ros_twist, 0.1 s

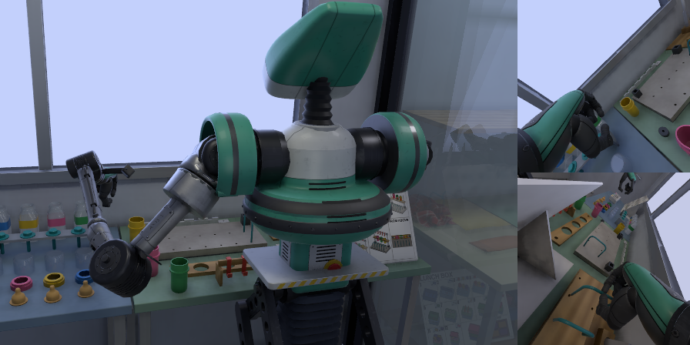R 530 -212 137, 0 1 -100, 0 100 1, 0, tips 17 36 106, 19 53 108, 6 45 63, -10 43 56, -22 42 51. L 415 421 195, 29 -10 -95, -90 31 -30, 6, tips 18 -32 106, 18 -63 108, 7 -43 74, -10 -40 66, -21 -39 60. Base. Camera -945 484 724, 89 -33 -31, -32 -94 6

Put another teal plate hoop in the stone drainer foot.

right_twist: {linear: {x: 0.004, y: 0.019, z: 0.027}, angular: {x: 0.00, y: 0.00, z: 0.00}}
right_gripper: {position: 0.000}
right_thumb: {thumb_x: 0.000, thumb_y: 0.000, thumb_z: 0.000}
right_index: {index_x: 0.000, index_y: 0.000, index_z: 0.000}
right_middle: {middle_x: 0.000, middle_y: 0.000, middle_z: 0.000}
right_ring: {ring_x: 0.000, ring_y: 0.000, ring_z: 0.000}
right_little: {little_x: 0.000, little_y: 0.000, little_z: 0.000}
left_twist: {linear: {x: 0.000, y: 0.000, z: 0.000}, angular: {x: 0.00, y: 0.00, z: 0.00}}
left_gripper: {position: 0.006}
left_thumb: {thumb_x: 0.000, thumb_y: 0.000, thumb_z: 0.000}
left_index: {index_x: 0.000, index_y: 0.000, index_z: 0.000}
left_middle: {middle_x: 0.000, middle_y: 0.000, middle_z: 0.000}
left_ring: {ring_x: 0.000, ring_y: 0.000, ring_z: 0.000}
left_little: {little_x: 0.000, little_y: 0.000, little_z: 0.000}
cmd_vel: {linear: {x: 0.000, y: 0.000}, angular: {z: 0.00}}
